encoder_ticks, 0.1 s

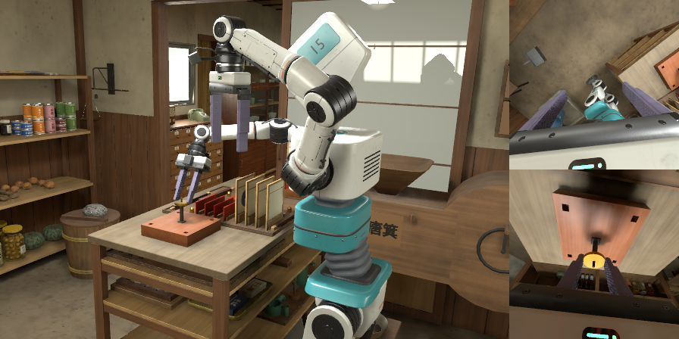R joints 98 2 -108 40 134 -70 119, 606 50 129, -2 48 -88, -100 -2 1, 47. L joints 37 143 -1 104 -33 115 -111, 179 400 431, 0 0 -100, 87 -50 0, 128. Torso joints 393. Base. Camera -406 1291 604, 48 -85 -22, -86 -50 3
3166,2073,814,2508,3577,1251,3404,47,2472,3672,2039,3229,1677,3360,780,128,393,0,0,2048

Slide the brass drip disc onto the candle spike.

3165,2073,814,2508,3576,1252,3404,62,2471,3672,2039,3229,1676,3360,780,128,393,0,0,2048
